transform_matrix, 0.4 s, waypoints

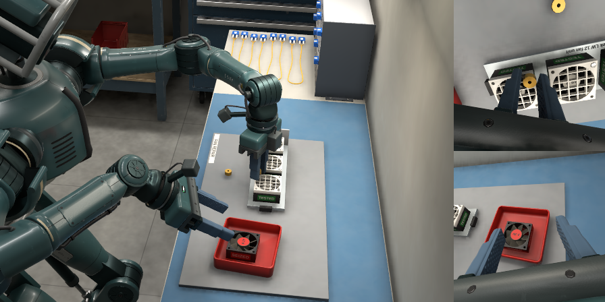R 483 -214 136, 80 20 -57, 24 -97 0, 68. L 536 42 67, 0 0 -100, 43 90 0, 22. Base. Camera 563 -1094 917, -7 81 -58, 99 10 2
right matrix: 0.555 0.243 0.796 0.483 0.141 -0.970 0.197 -0.214 0.820 0.003 -0.572 0.136; gripper: 0.068
left matrix: -0.904 0.427 -0.001 0.536 0.427 0.904 -0.002 0.042 0.000 -0.002 -1.000 0.067; gripper: 0.022
base: 0.000 0.000 0.000

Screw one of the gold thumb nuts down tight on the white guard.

left matrix: -0.906 -0.422 0.000 0.536 -0.422 0.906 -0.002 0.043 0.000 -0.002 -1.000 0.067
